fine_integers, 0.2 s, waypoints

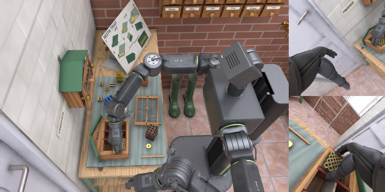R 554 101 895, 2 1 -100, 1 100 1, 60, tips 14 2 104, 20 74 105, 6 74 105, -9 36 47, -18 35 43. L 447 352 1139, 0 0 -100, -100 0 0, 81, tips 13 11 103, 20 -89 104, 6 -90 105, -8 -34 56, -18 -33 50. Base. Camera 457 539 1953, -3 -56 -83, -100 4 1
55424,10066,89498,134,31255,147,6000,1357,165,10449,2026,7401,10515,552,7449,10528,-866,3612,4689,-1839,3521,4281,44730,35246,113853,22197,-22188,-9,8060,1270,1062,10321,1967,-8898,10427,553,-8952,10524,-845,-3385,5552,-1794,-3252,5021,0,0,0

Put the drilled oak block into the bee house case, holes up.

53809,9243,91813,542,31261,126,6474,1257,-35,10449,2026,7901,10515,552,7949,10528,-866,3612,4789,-1839,3521,4481,44716,35228,113869,22200,-22192,-21,8060,1261,1034,10330,1974,-8904,10425,559,-8953,10525,-824,-3384,5633,-1734,-3258,5058,-1,-5,2
